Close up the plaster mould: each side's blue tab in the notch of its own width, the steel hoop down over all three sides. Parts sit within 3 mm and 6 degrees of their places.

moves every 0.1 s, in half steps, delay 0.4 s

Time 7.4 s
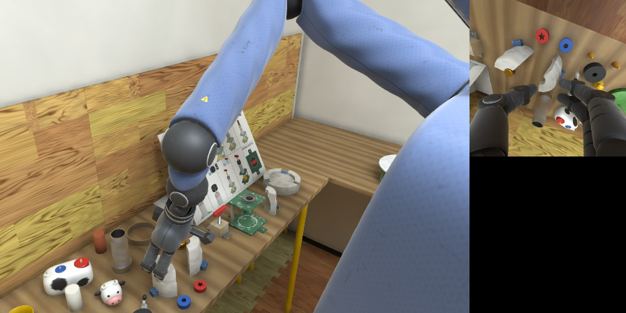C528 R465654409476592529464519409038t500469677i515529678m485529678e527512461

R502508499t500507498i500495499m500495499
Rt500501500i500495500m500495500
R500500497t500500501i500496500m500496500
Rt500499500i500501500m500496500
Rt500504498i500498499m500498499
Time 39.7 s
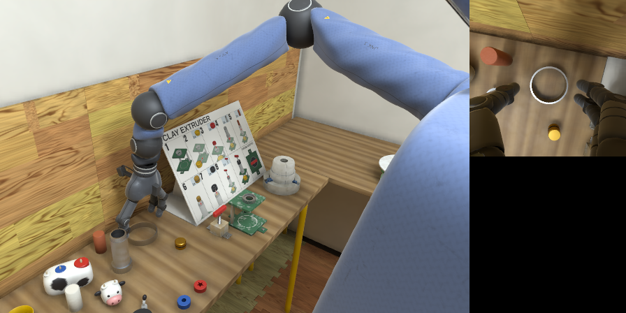C528 R439667459485598509548500587106t500435677i515564678m485563678e542531484

R500528500
R500524500501500502500t500506500i500496500m500497500
R500516500t500514500i500488500m500489500
R500508497i500488500
R500504497t500507500i500488500m500489500
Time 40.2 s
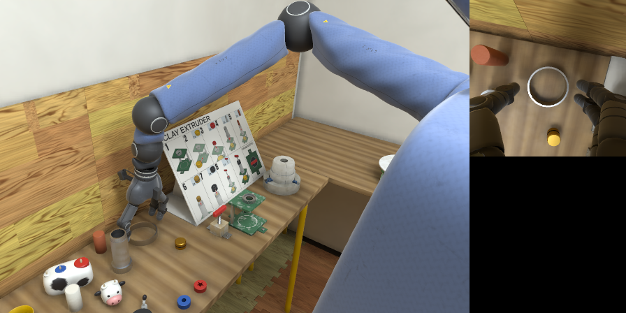C528 R440672460485599508548500588106t500435677i515564678m485563678e541535484

Rt500493500i500501500m500501500
Rt500498500i500497500m500498500
Rt500507500i500492500m500493500
Rt500517499i500485499m500486499
hold
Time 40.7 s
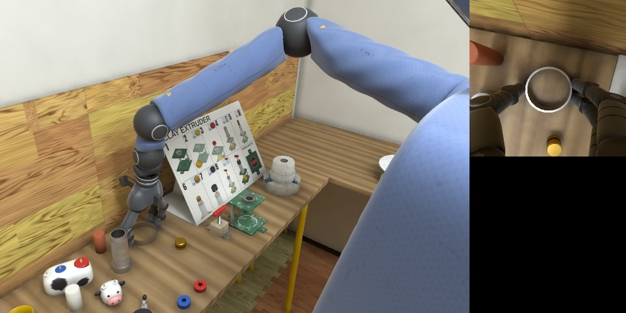C528 R440675460484598509548500587084t500446677i515553678m485553678e541537485

R498498497498500501500t500516498i500484498m500485498
R499492496
R500482497t500517498
R500452500m500487499
R499422498
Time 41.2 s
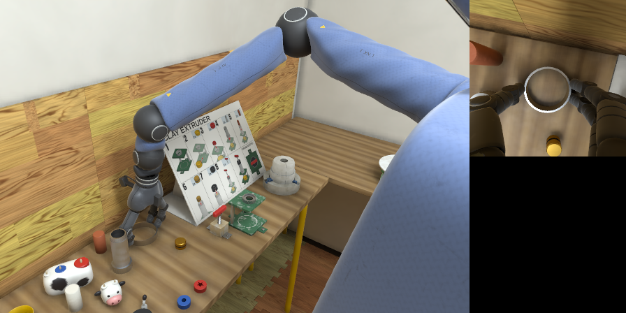C528 R440675460484598509548500588082t500446677i515550678m485550678e541537485

R500392497
R500380497
R499372498
R499374498e521424481
R499372498
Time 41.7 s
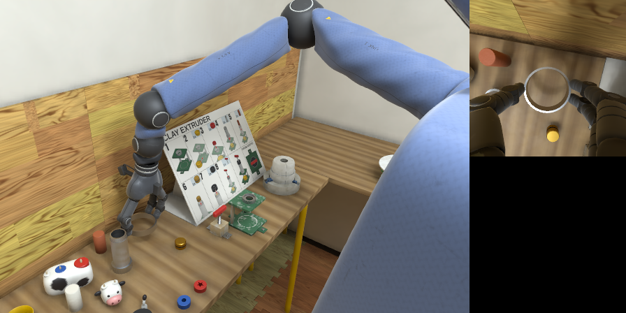C528 R440661460484598508548501588081t500446677i515549678m485550678e545528485

R502372499
R512374506500502497500
R527380517500506497500
R550396534500510500500
R574418551500514500500
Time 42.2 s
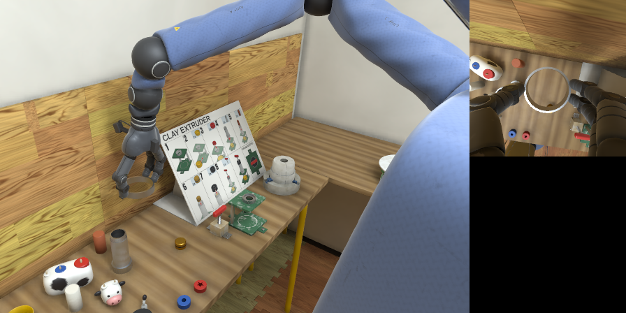C528 R440628460483598508548501588081t500446677i515549678m485550678e552508481

R595450565499518498500
R605476570499520498500e597486538
R607492573502520499500
R609496572502520499500
R609498572500520497500
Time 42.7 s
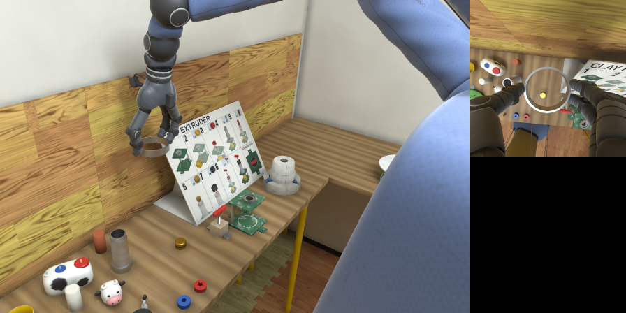C528 R452605468484598510555501583081t500446677i515549678m485550678e566496482

R607500570500520497500e599508531
R607508570500520497500e599512528
R607520570502520499500e599520528
R607538573502520499500e596534531
R609556572499520498500e593544530
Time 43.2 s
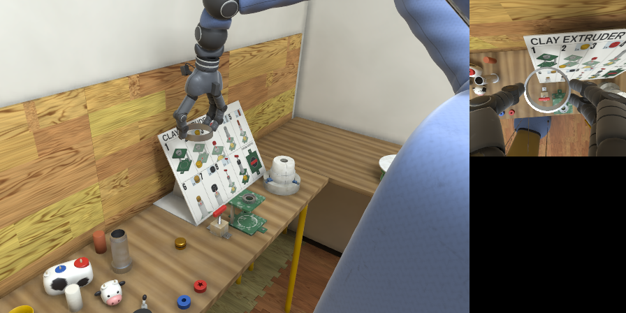C528 R484604490487598512571501571081t500446677i515549678m485550678e599494494

R609568572499520498500e591552530
R607572570502520499500e590554526
R607572570502520499500e589556521
R607572570502520499500e588556517
R606570569502520499500e585556514
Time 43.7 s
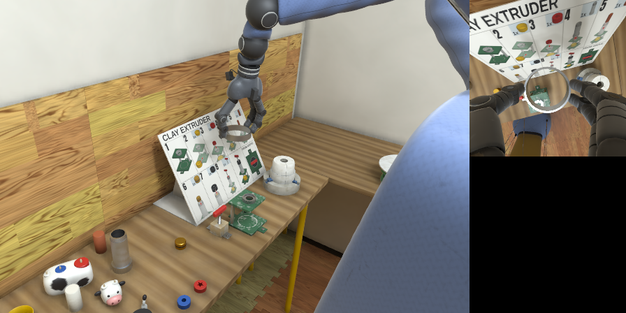C528 R513616509489598514582501557081t500446677i515549678m485550678e625503501

R601570565502520499500e580556510
R585564555502516499500e565550507
R565554543502512499500e548542505
R540534524502508499500e528528503
R519516511e514516502
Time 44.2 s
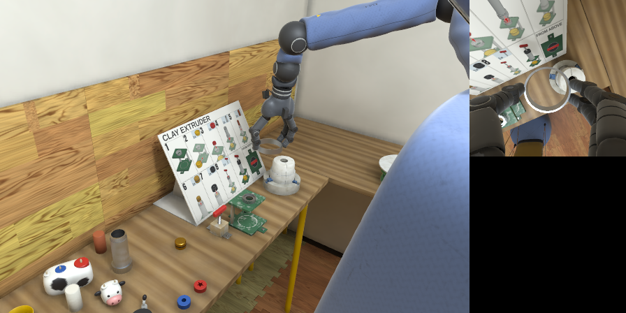C528 R541636528492598516591501541081t500446677i515549678m485550678e648517505

R504500502
hold
R500496497
hold
hold
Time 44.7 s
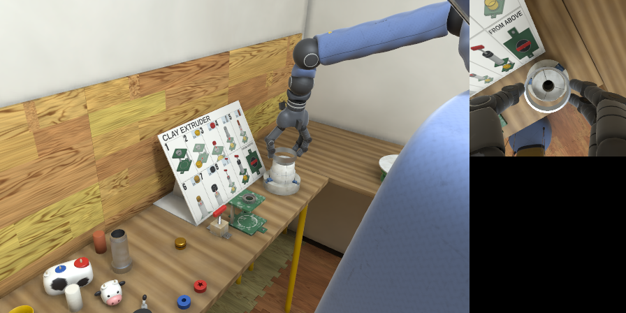C528 R551646535494598516594500535081t500446677i515549678m485550678e655523506

hold
R498498497
R499500498
R500506500503502500500
R500510500
R500512497
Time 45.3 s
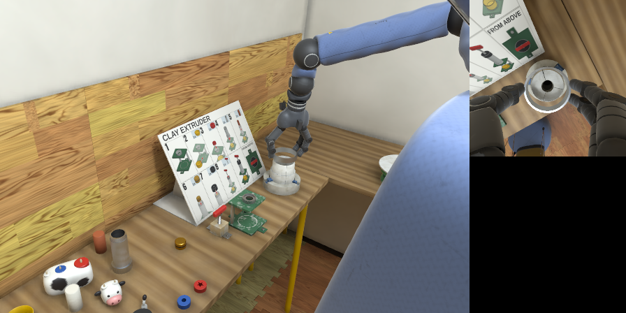C528 R551646535494598516594500535081t500446677i515549678m485550678e655523506

R500508497
R499506496
R499506496
R500508497
R499510498
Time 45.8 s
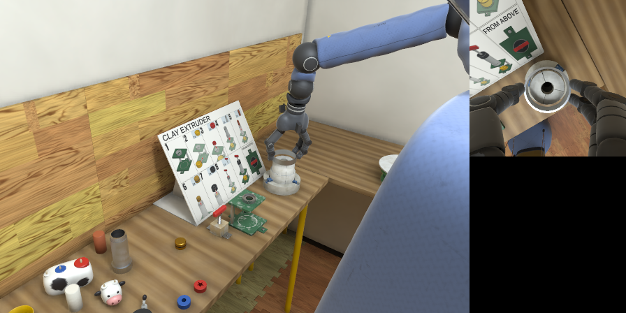C528 R551649535494598518594500534081t500446677i515549678m485550678e655524506

R499512498
R500516497e503526507
R500518497e507538509
R500520497e507540509
R498516497
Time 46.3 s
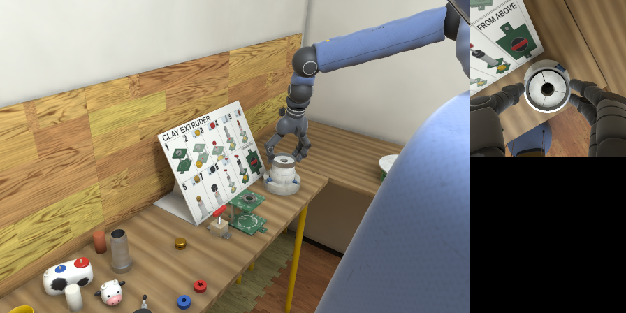C528 R551652536494598518594500534081t500446677i515549678m485550678e654526507

R499512496
R499508496
R500508497
hold
hold
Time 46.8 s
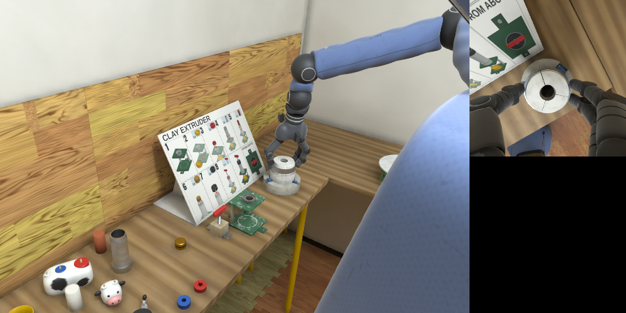C528 R551657536494598518594500534081t500446677i515549678m485550678e655532509

hold
Rt500512499i500489499m500490499
R499496498t500504500i500496500m500497500
Rt500499500i500501500m500501500
R499492496t500498500i500502500m500502500
R499482496t500497500i500503500m500503500
R500466497t500496500i500504500m500504500
R500436497t500494500i500509500m500508500
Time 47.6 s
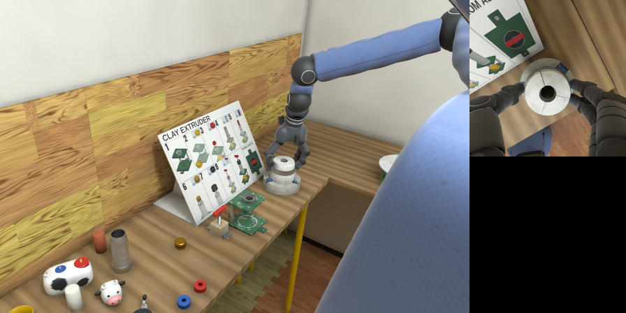C528 R551659536494598518594500534084t500445677i515550678m485551678e655533509

R502410493503500500500t500496500
R507396477509500505500e538456477
R518402458520500509500
R528432442528498513500
R530464435531498516500
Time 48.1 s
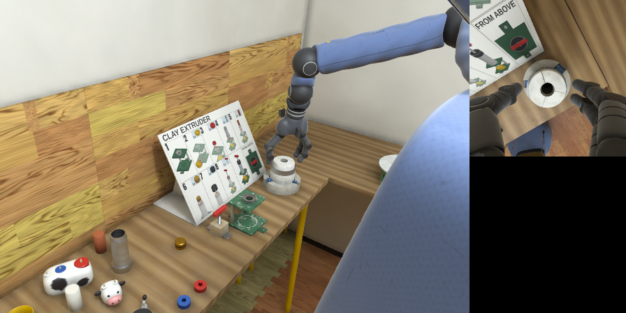C528 R551647535493598518594500535098t500438677i515559678m485559678e657528507

R521488450524500514500
R511496468515500509500
R502500486
hold
hold
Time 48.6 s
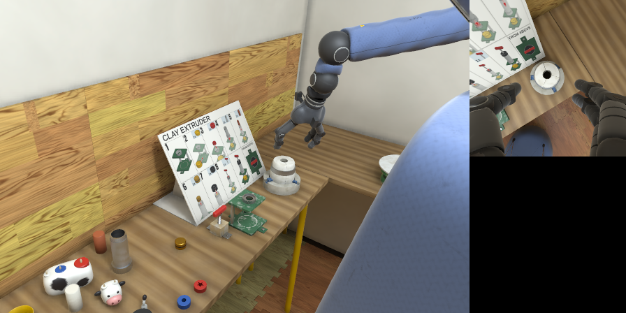C528 R556632524483591538593503536100t500438677i515560678m485560678e671524501

hold
hold
hold
R500498497
R500500497
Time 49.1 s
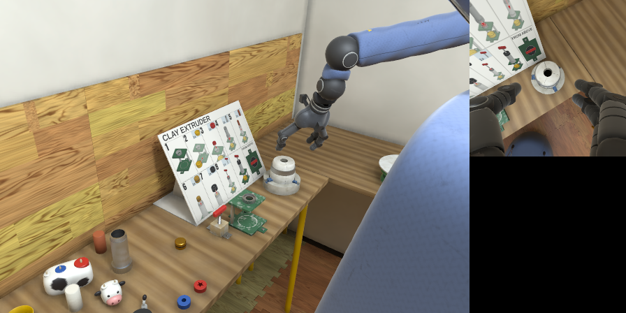C528 R557632522481589541593504536100t500438677i515560678m485560678e674525500

hold
hold
hold
hold
hold
hold
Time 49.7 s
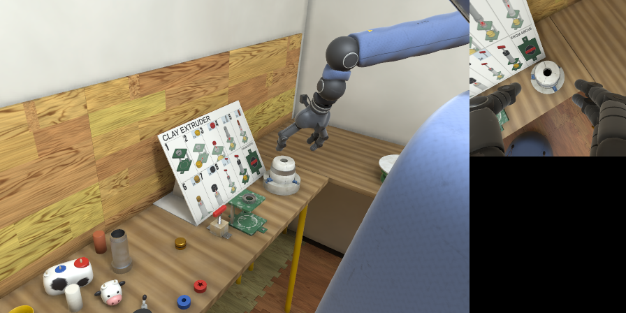C528 R557633522481589541593504536100t500438677i515560678m485560678e675525500

hold
hold
hold
hold
hold
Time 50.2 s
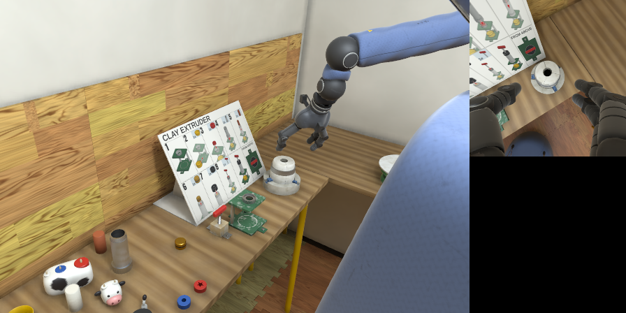C528 R557632522481589541593504536100t500438677i515560678m485560678e675525500

hold
hold
hold
hold
hold
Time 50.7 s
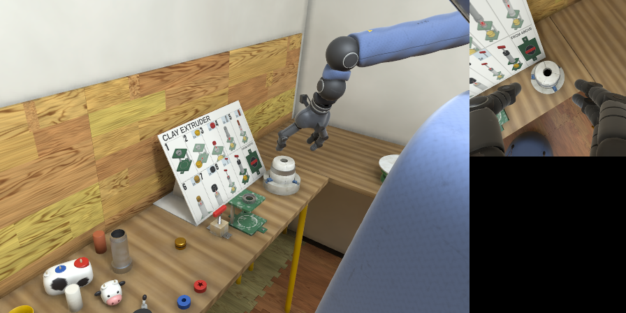C528 R557632522481589541593504536100t500438677i515560678m485560678e675525500

done
